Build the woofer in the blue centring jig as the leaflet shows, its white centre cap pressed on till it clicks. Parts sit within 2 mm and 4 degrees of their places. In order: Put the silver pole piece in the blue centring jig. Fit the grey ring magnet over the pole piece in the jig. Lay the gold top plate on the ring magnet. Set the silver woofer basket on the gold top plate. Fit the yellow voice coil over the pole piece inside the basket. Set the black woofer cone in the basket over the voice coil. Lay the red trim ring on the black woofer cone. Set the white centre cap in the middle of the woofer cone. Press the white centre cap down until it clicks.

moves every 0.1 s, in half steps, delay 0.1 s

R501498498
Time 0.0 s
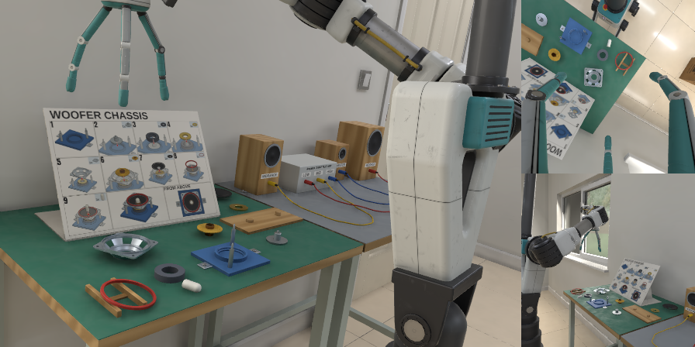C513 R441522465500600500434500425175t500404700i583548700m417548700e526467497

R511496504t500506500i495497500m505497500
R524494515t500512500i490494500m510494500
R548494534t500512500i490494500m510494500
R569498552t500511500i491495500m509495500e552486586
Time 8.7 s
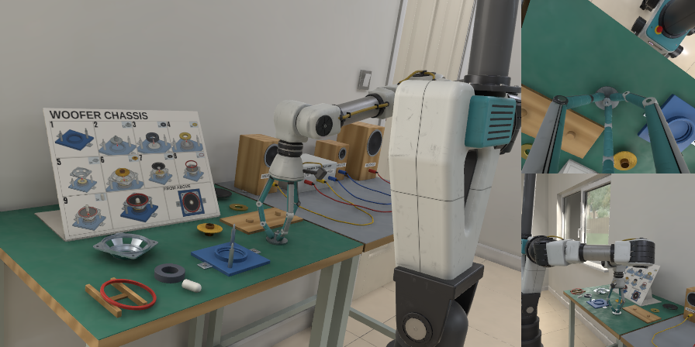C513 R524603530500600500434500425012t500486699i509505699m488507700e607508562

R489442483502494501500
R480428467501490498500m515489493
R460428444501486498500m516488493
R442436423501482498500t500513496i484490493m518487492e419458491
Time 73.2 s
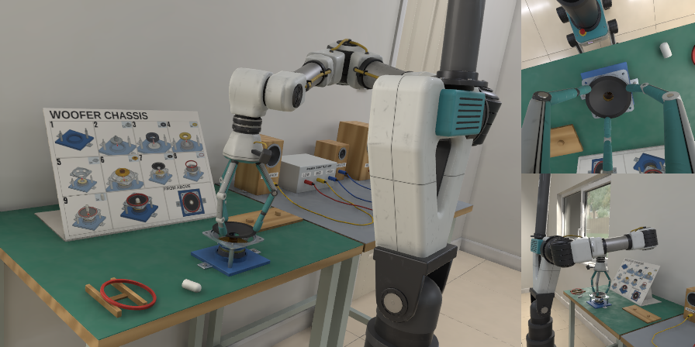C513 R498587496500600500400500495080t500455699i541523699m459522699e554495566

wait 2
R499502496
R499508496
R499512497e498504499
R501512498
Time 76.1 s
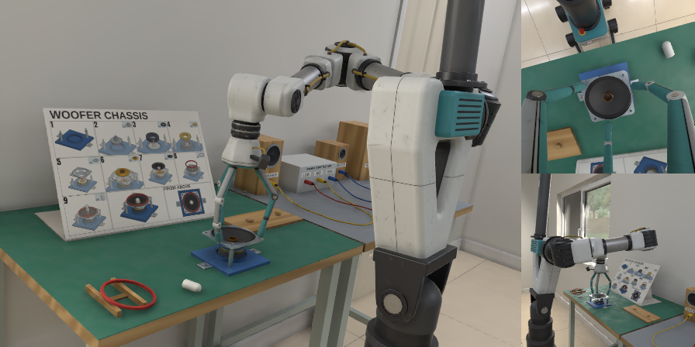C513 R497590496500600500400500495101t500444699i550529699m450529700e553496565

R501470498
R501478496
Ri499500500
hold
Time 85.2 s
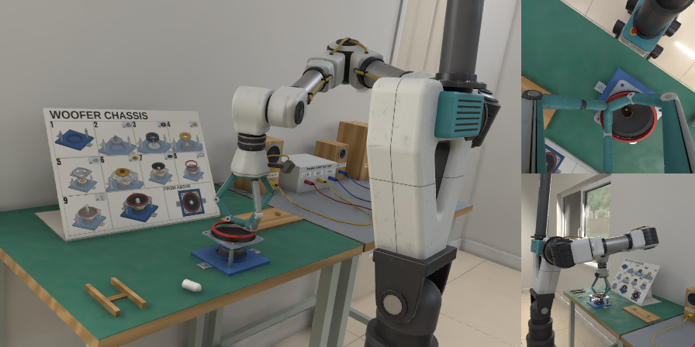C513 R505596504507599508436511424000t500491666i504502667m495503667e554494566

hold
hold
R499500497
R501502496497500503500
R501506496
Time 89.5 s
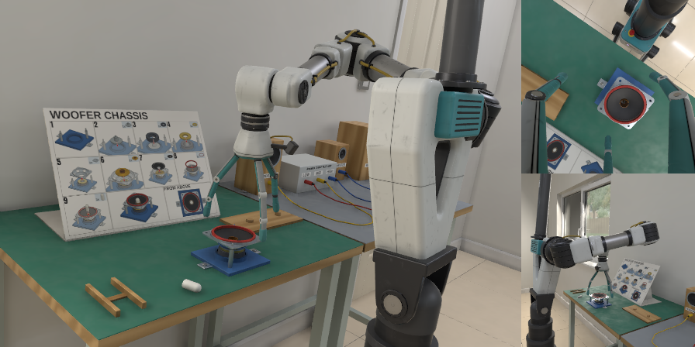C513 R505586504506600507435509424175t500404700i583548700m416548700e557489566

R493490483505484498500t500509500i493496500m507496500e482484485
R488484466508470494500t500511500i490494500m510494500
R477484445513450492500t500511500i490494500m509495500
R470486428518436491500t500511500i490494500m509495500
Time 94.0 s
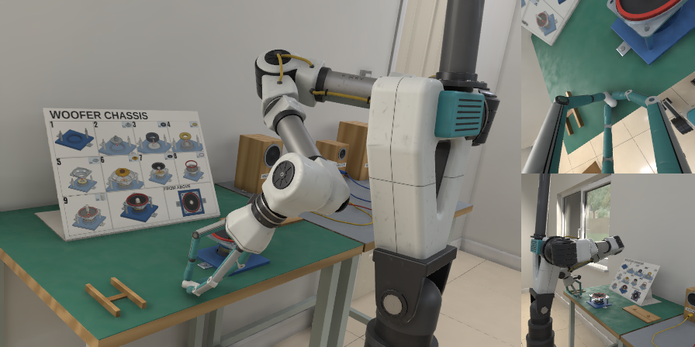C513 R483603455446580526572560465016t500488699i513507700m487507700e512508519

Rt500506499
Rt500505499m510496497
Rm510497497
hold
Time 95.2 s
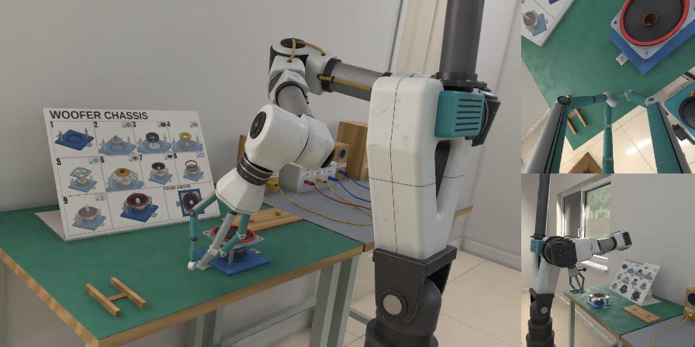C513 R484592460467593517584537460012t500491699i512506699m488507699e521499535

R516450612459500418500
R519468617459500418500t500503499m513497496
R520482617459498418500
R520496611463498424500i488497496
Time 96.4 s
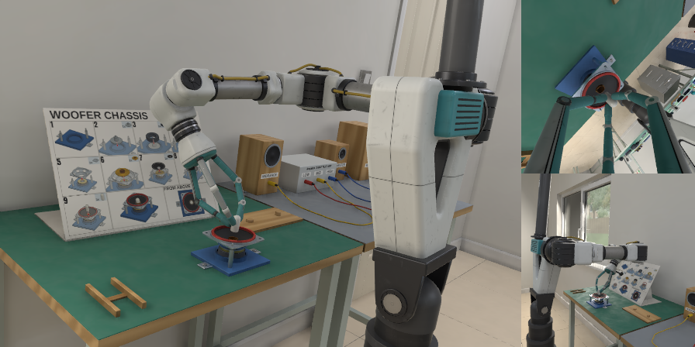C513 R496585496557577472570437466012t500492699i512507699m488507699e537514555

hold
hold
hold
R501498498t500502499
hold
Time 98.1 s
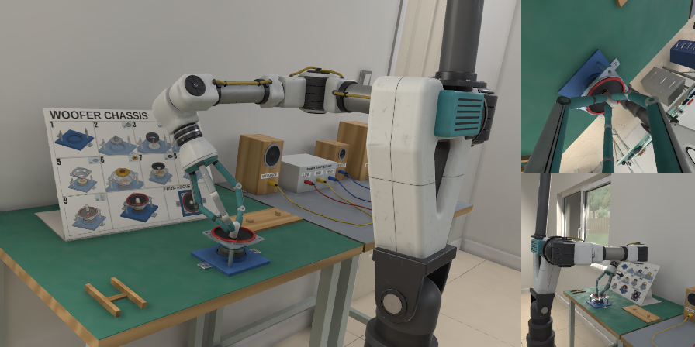C513 R495589497554580473572440465012t500491699i512507699m488507699e538515556

R501512496
R501510498
hold
hold
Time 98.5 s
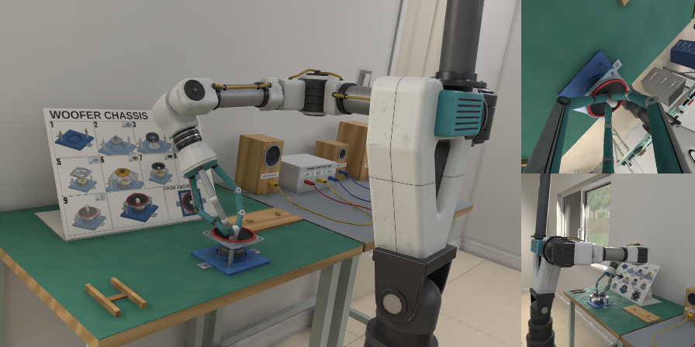C513 R496592497554580473572440466012t500492698i512507699m488507699e538517556

hold
Rt500501500i493499498m507499498
Rt500501500i500500501m501500500
Rt500499500i501500500m499500500
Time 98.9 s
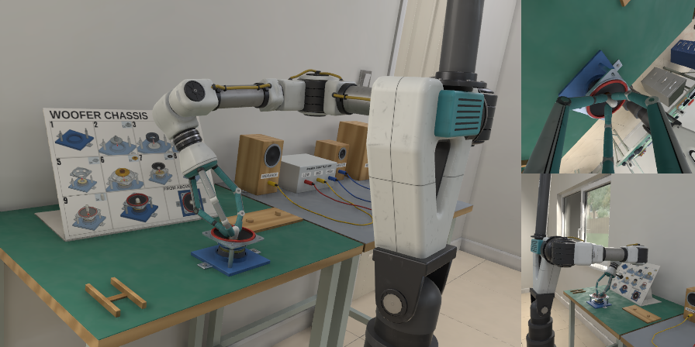C513 R496592497554580473572440465012t500492698i512507699m487508700e538517556

Rt500498500i501501500m499501500
Rt500496500i501501499m498501500
Rt500495500i502502499m498501499
Rt500494501i503502500m497502500
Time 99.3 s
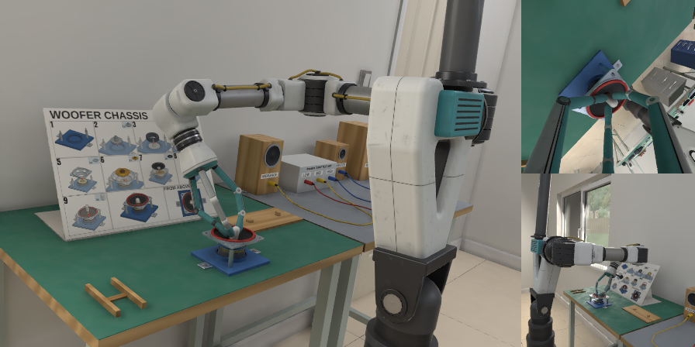C513 R496592497554580473572440465015t500491698i514508700m485509700e538517556

Rt500493501i501501500m499501500
Rt500493501i499500500
Rt500493501i499499500m501499500
R499492497t500493502
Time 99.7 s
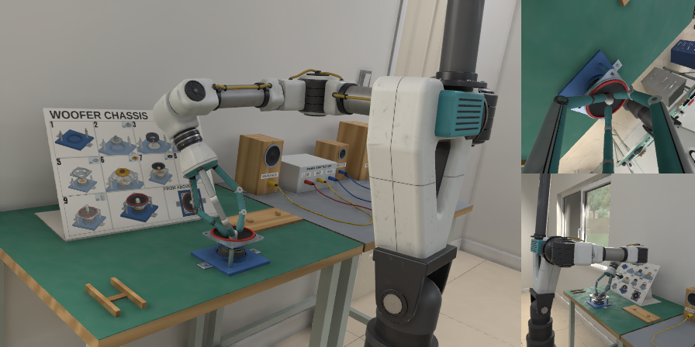C513 R496592497554580474572440465020t500489697i516510699m484510700e538517556

R499476497t500492502e498484499
R501466498504500506500
R504466495510500518500t500496501
R509474493515500531500t500499500
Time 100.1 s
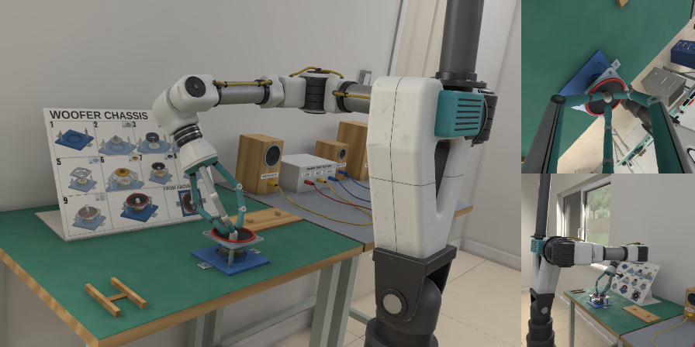C513 R495589497553580474572441465024t500482699i516509699m484509700e538515556

R512478491518500538500t500501500
R512482491520500541500
R512482491520500541500e543460528
R514486490520500541500e544462526
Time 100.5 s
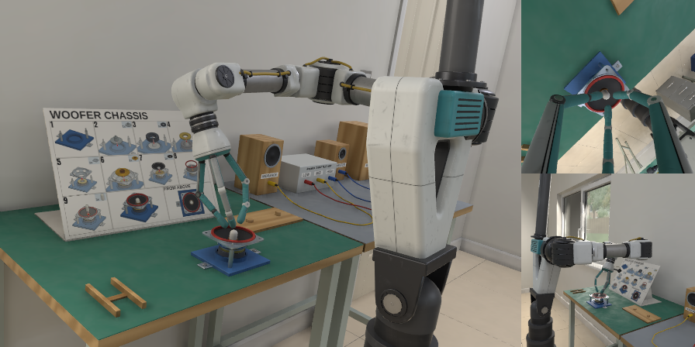C513 R496586497536592483582460460023t500482699i516509699m484509700e544508562

R517490489520500541500e541466523
R517494487518500538500
R515500488517500538500
R512500489513500530500
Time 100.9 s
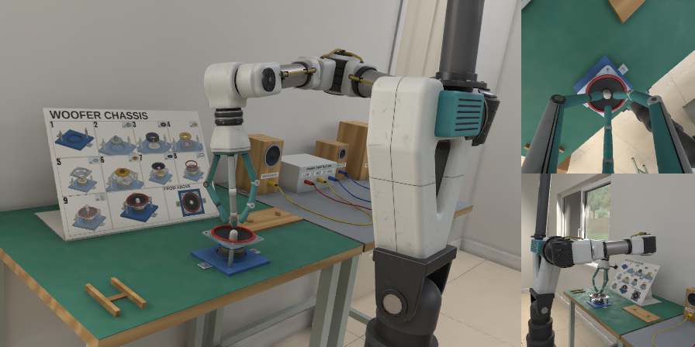C513 R497585497513599494589485457023t500482699i516509699m484509700e551502565

R509500493509500518500
hold
hold
R499500497
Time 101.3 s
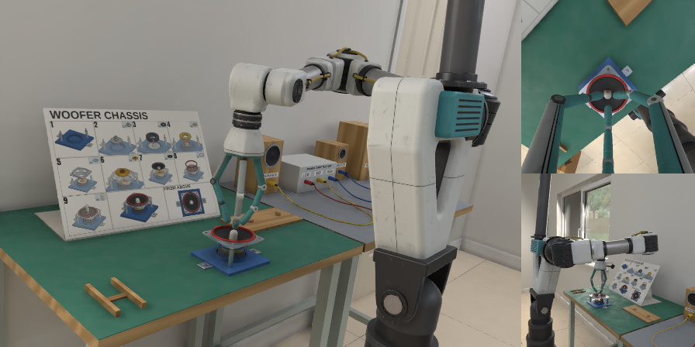C513 R498585496500600500590500457023t500482699i516509699m484509700e554501567

hold
Rt500502500i498499500m503499500
Rt500504500i496498500m504497500
Rt500504500i496498500m504497500
Rt500504500i496498500m504497500
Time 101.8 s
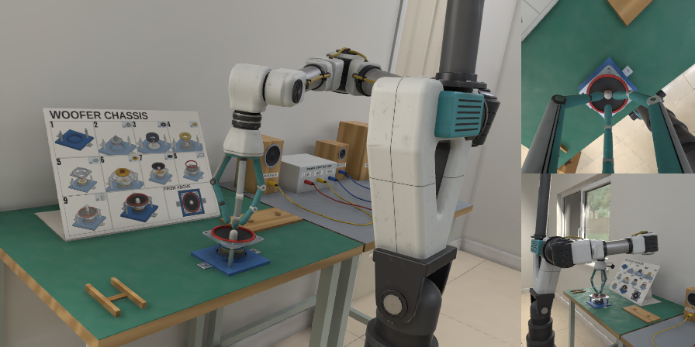C513 R497585496500600500590500457017t500485699i513507699m487507700e554501567

Rt500504500i496498500m505498500
Rt500504500i496498500m505498500
Rt500504500i496498500m505498500
Rt500504500i496498500m504497500
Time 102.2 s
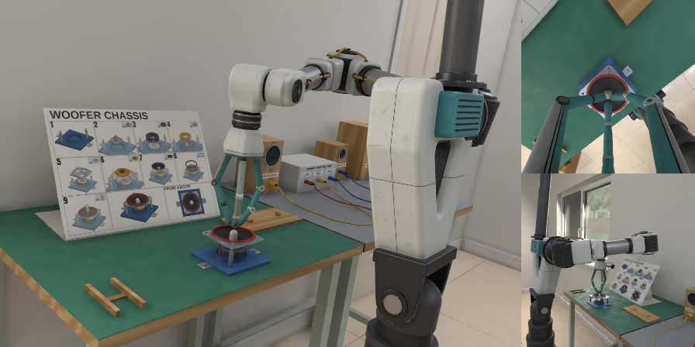C513 R497585496500600500590500457007t500489699i509505699m492505700e554501567

Rt500504500i496498500m504497500
Rt500504500i496497500
Rt500505500
R501502498t500505498i494496497m508496497
R501508498t500505498i493496497m509495497
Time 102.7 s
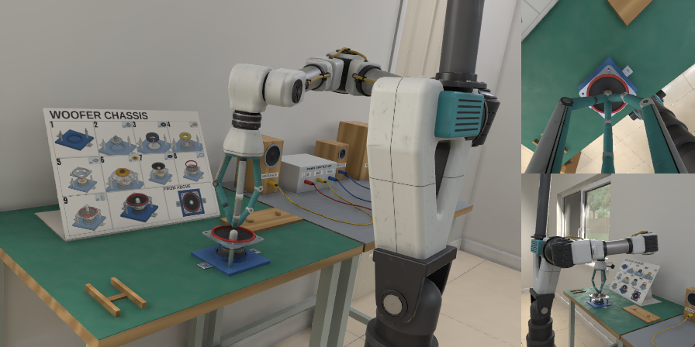C513 R497585496500600500590500457000t500494700i506503700m495503701e554501567

R501512496t500505498i493496497
R499512496
R499512496
R499512497
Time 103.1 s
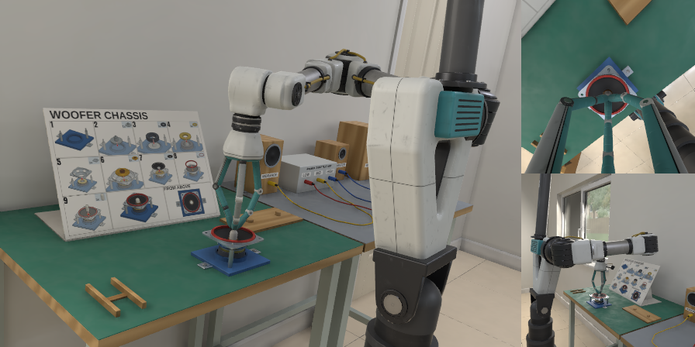C513 R498587496500600500590500457000t500494700i505503700m496503701e554502567

R501514498
R501514498
R501520498500500500500
R500524500
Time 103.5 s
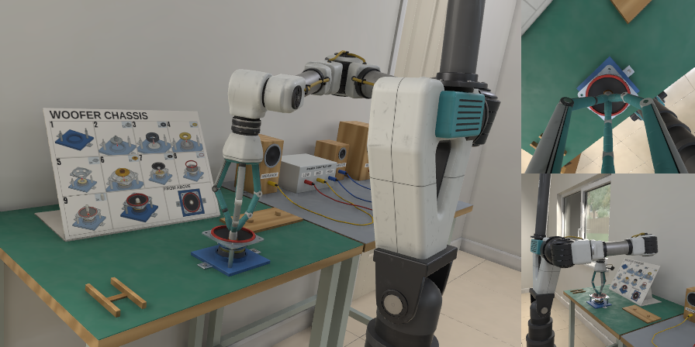C513 R497588496500600500590500457000t500494700i505503699m496502700e553503567

R500526500t500505498m508496497
R500530500t500508497i489494496m512493495
R500534500i489494497m512493496
R500538500
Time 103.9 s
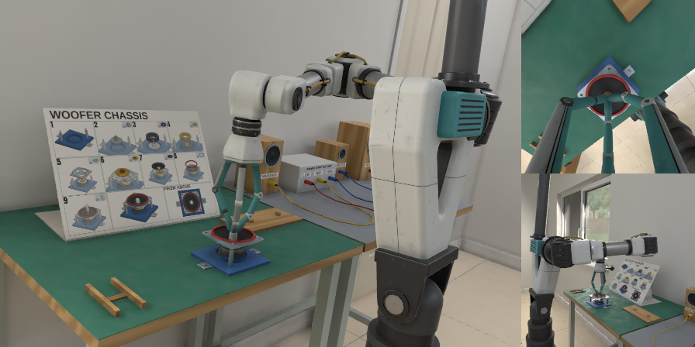C513 R497589496499600500590501457000t500495699i506503698m496503699e553504567

R496500499500500500500
R498500499
hold
hold
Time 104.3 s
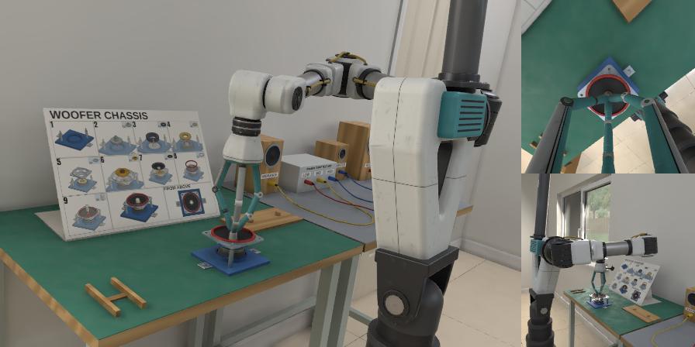C513 R497588496499600500590500457000t500496699i506504699m496504700e553504567

hold
hold
R501502498501500498500
R503490499t500504499i493495498m508494497
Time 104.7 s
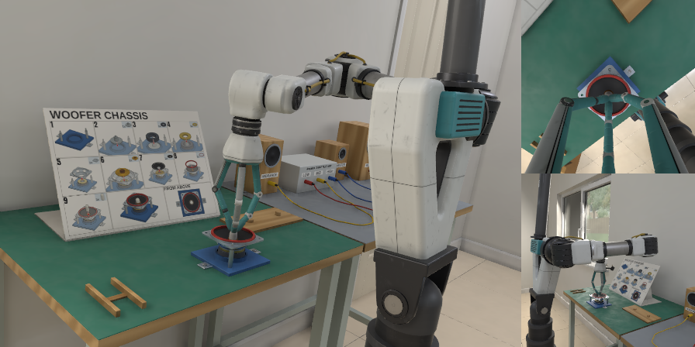C513 R497588496499600500590501457000t500496699i506504700m496504700e553504567

R501474498t500503499m508495497
R501452498t500494500i502501499m498500499
R501434496t500477501i518511500m481511500
R501430496t500472501i529517500m470518500
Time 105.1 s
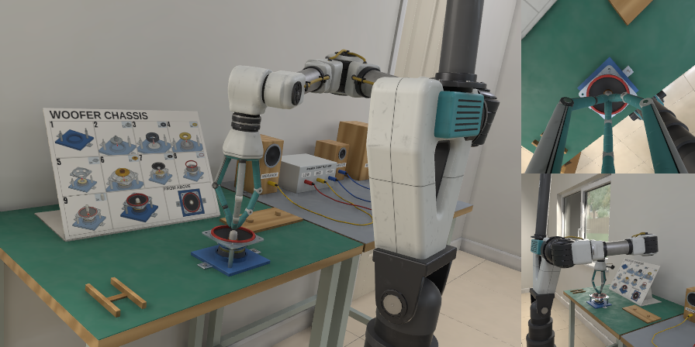C513 R497585496500600500590500457000t500493699i506503700m495503700e554501567

R501434498t500472500i526515500m473516500
R501448498t500485499
R499460497
R501476498
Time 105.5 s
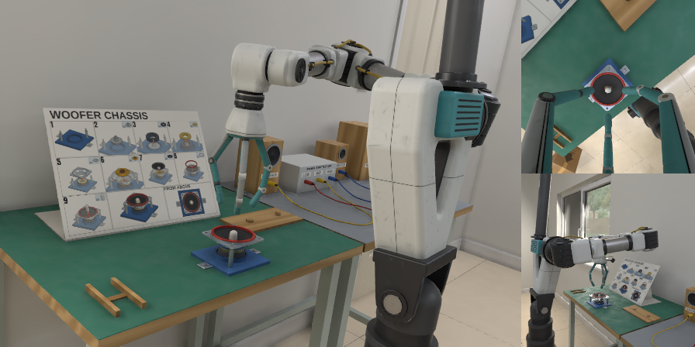C513 R497574496500600500590500457067t500460700i534520700m465520700e555495567

hold
R501496498
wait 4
R499500496
hold
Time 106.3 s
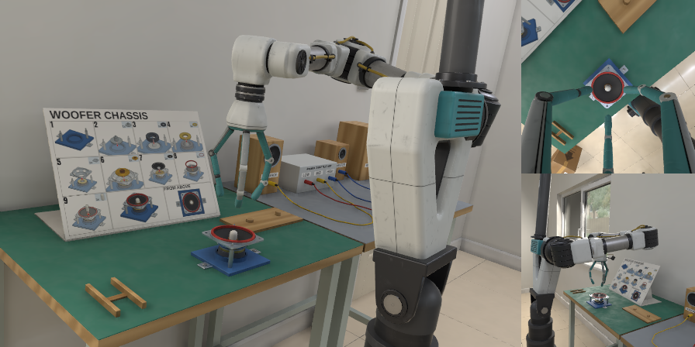C513 R497571496500600500590500457070t500458700i535520699m464521700e555494566

hold
hold
hold
hold
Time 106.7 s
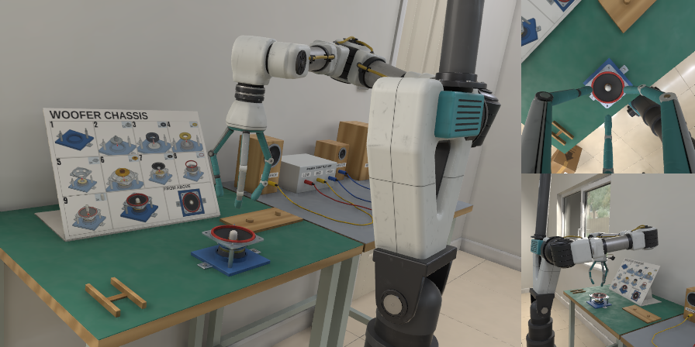C513 R497572496500600500590500457070t500458700i535520699m464521700e555494566

hold
hold
hold
hold
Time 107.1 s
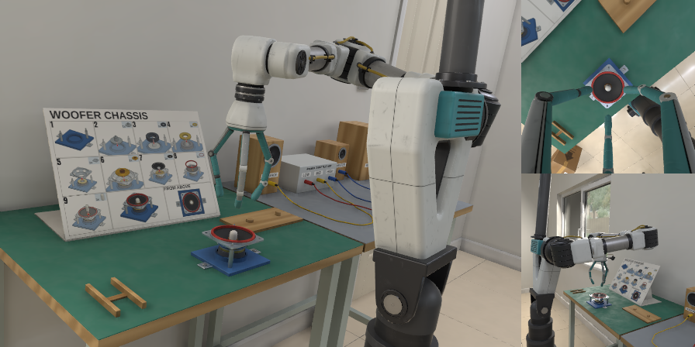C513 R497572496500600500590500457070t500458700i535520699m464521700e555494566

done
